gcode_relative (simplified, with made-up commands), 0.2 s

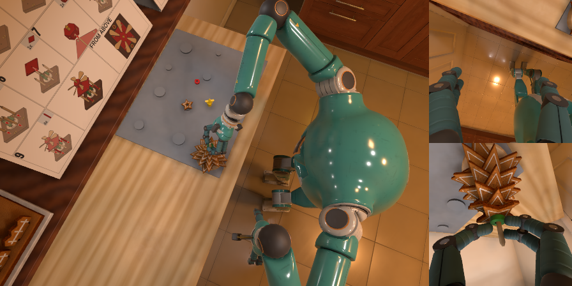R 502 4 157, 41 42 -81, -53 83 17, 15, tips 0 -20 130, 12 14 131, -12 11 130. L 325 296 229, 1 1 -100, 0 -100 -1, 126, tips 0 75 145, 12 -74 147, -12 -74 147. Base. Camera 468 273 1058, 1 -31 -95, -100 -10 2

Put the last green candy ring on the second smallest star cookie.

T1 G91 G1 X0.4 Y-0.1 Z0.0 A0.0 B0.0 C0.0 S14.5
T1 M100 (thumb) 0.0 -1.4 0.6
T1 M100 (index) 0.0 3.3 1.4
